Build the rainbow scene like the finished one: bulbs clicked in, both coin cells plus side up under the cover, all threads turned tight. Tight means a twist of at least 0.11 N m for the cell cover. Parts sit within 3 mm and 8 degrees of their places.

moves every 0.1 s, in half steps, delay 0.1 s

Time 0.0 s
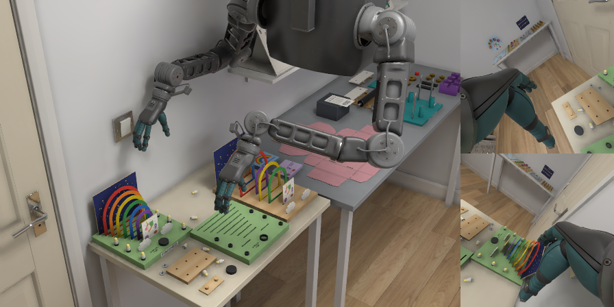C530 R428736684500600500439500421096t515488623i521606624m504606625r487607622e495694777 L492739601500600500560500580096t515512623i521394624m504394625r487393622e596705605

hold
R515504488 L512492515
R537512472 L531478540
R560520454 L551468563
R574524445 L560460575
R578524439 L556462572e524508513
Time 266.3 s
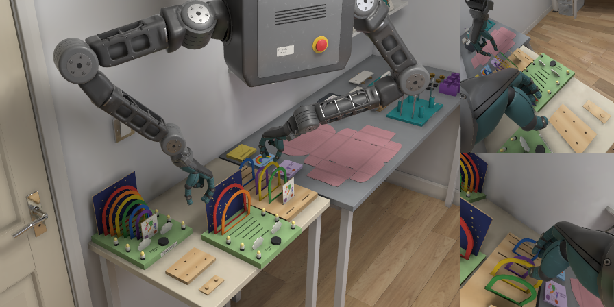C530 R526768706488599509422485561027t515526625i523567625m506567625r490540566e635688693 L466755624485597480420476445040t515481624i524426625m506426625r490460566e397634604

R503514503
hold
hold
R493512505t500506500i500495500m500495500
R486522509
R486524509t500506500i500495500m500495500
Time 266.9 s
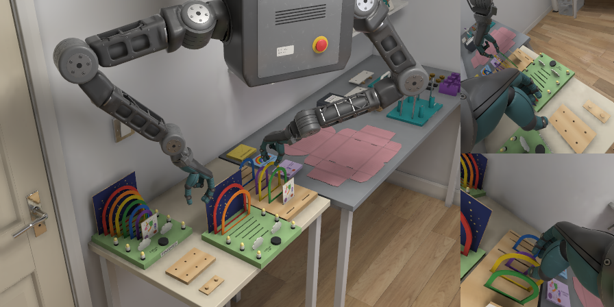C530 R526771707488599509422485561025t515527625i523567625m506566625r490540566e634689693 L466755624485597480420476445040t515481624i524426625m506426625r490460566e397634604

R495518503t500505500i500495500m500495500
Rt500505500i500495500m500495500
Rt500505500i500495500m500495500
Rt500505500i500495500m500495500
Rt500505500i500495500m500495500
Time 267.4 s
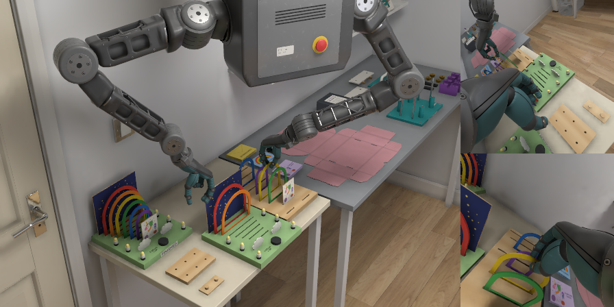C530 R524775708488599509422485561007t515536625i523558626m506558625r490540566e631691693 L466755624485597480420476445040t515481624i524426625m506426625r490460566e397634604

Rt500505500i500494500m500495500
Rt500504498i500498499m500498499
Rt501512495i499495497m500495497r500501498
R500498500t502520491i498492496m499492495r500500497
R500482500t502521491i498491496m499491495r500500497
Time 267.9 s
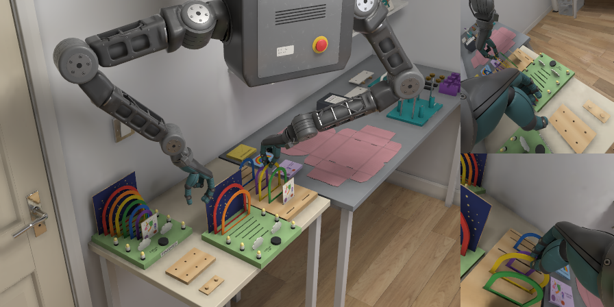C530 R524775708488599509422485561000t515539624i524554625m506554625r490540566e631691693 L466755624485597480420476445040t515481624i524426625m506426625r490460566e397634604

R500464500i498490496r500500497
R500448500t502519492r500500497e517486517
R500438500r500500497
R502424501r500500497
R500414500
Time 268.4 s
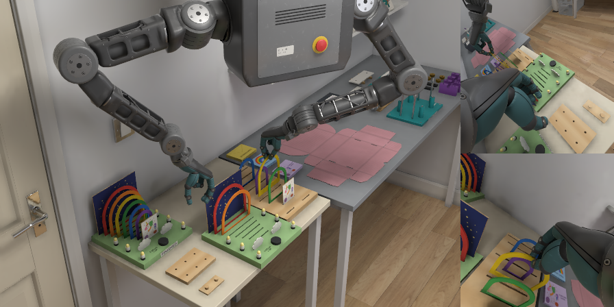C530 R524765708488599509422485561000t515541624i524553625m506554625r490540560e635688695 L466755624485597480420476445040t515481624i524426625m506426625r490460566e397634604

R499408502r500501497
R498410499
R503416487
R506430468r500501499e513490498
R514458435
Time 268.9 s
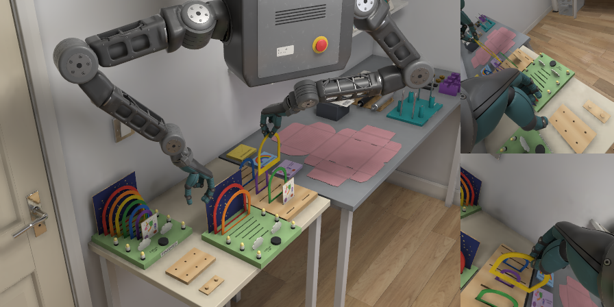C530 R524743707488599509422485561000t515541624i524553625m506554625r490541557e640684697 L466755624485597480420476445040t515481624i524426625m506426625r490460566e397634604

R517484411
R504488400501500498500
R481480409
R452484415505500497500e450542430
R435494417508500497500e428552424
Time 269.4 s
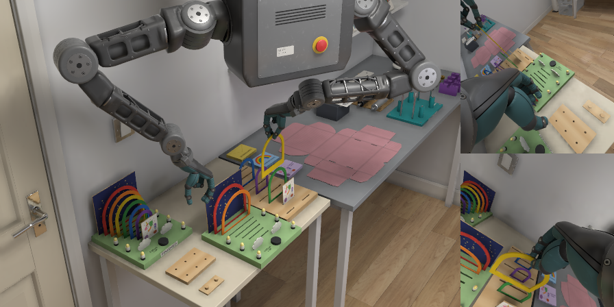C530 R525735687489599510422485561000t515541624i524553625m506554625r490542556e640685685 L466755624485597480420476445040t515481624i524426625m506426625r490460566e397634605

R425500416508500497500e415550421
R426506417508500497500e415538424
R431524424508500497500e420528436
R440550432e427522453
R452576448504500498500e441518473
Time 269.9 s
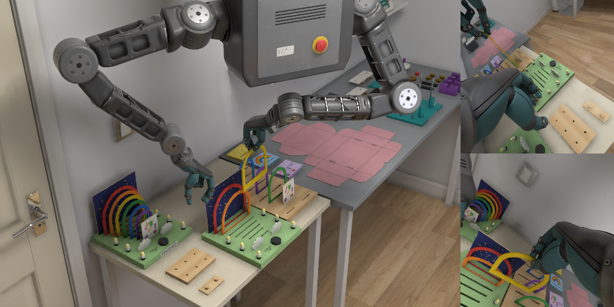C530 R508736666492598518422483560000t515541624i524553625m506554625r490542556e620695666 L466755624485597480420476445040t515481624i524426625m506426625r490460566e397634604

R463592460e449514485
R471600467503500500500e451514492
R474600469
R477584472501500498500
R480566480
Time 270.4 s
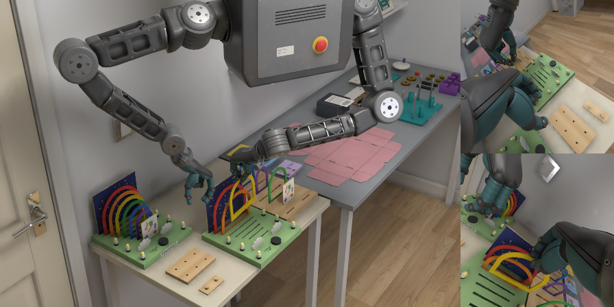C530 R498759655493598521422482559000t515541624i524553625m506554625r490542556e606700662 L466755624485597480420476445040t515481624i524426625m506426625r490460566e397634604

R489536488500500500500
hold
R501500498
hold
R500500500
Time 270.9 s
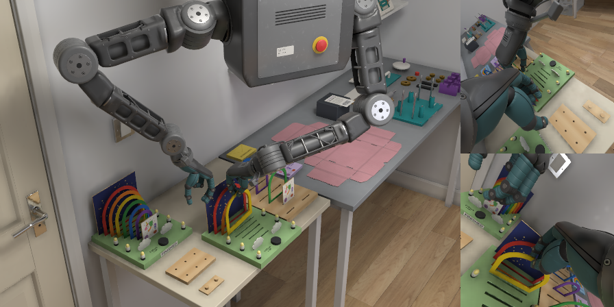C530 R495768652494598521422482559000t515541624i524553625m506554625r490542556e600700660 L466755624485597480420476445040t515481624i524426625m506426625r490460566e397634605

R500500500502502501500t503519492i497490496m499490495r500501500
R499500502504502501500
R502504501
R503506505
R505508507
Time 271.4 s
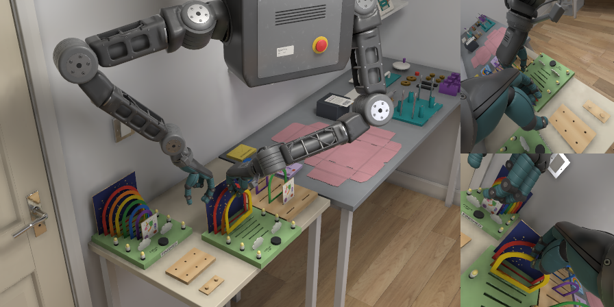C530 R495768652493597523422481560000t515541624i524553625m505553625r490543556e600700660 L466755624485597480420476445040t515481624i524426625m506426625r490460566e397634605

R505506507
R509504505
R510502506
R512502505
R512502505
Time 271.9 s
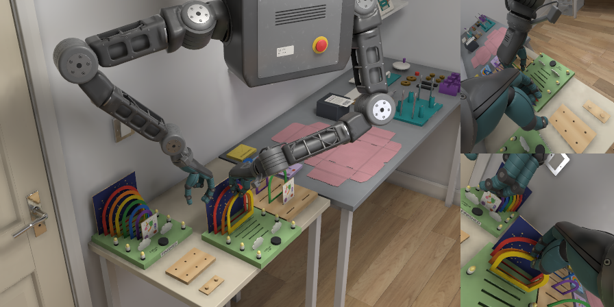C530 R497769654493597523422481560000t516541624i524553625m505553625r490543556e601701661 L466755624485597480420476445040t515481624i524426625m506426625r490460566e397634605

R512502505
R509502505
R502502501
R494502498i497489495
R490502494
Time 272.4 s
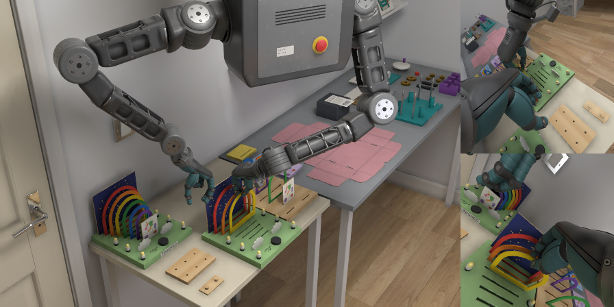C530 R499770655493597523422481560000t515541624i524553625m505553625r490543556e603700662 L466755624485597480420476445040t515481624i524426625m506426625r490460566e397634605

R489502491
R492504491
R494506489
R500502500
R503504503
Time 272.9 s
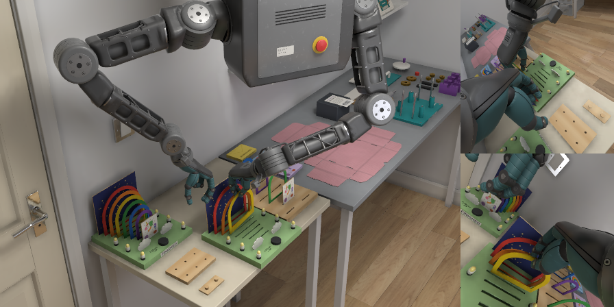C530 R497769653493597523422480560000t515540624i524553625m505553625r490543556e601700661 L466755624485597480420476445040t515481624i524426625m506426625r490460566e397634604

hold
hold
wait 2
R500500497
R497494495
R492492491
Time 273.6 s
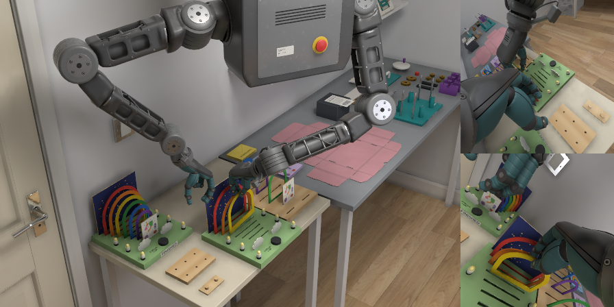C530 R497769654493597523422481560000t515540624i524553625m505553625r490543556e602700661 L466755624485597480420476445040t515481624i524426625m506426625r490460566e397634605

R489494488500502500500
R491498492
R495498496
hold
hold
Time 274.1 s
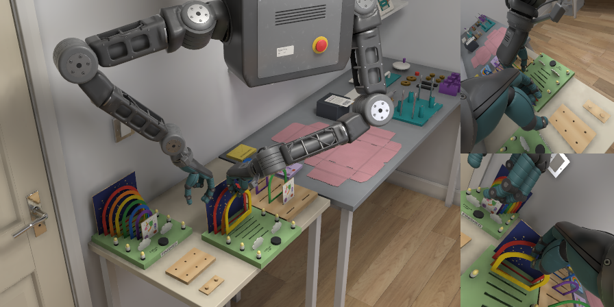C530 R495768652494597523423481561000t515540624i524553625m505553625r490543556e600700659 L466755624485597480420476445040t515481624i524426625m506426625r490460566e397634605

hold
R499500502497498497500
R497500503495498496500
R499502504
R502506504500500497500
R505508507
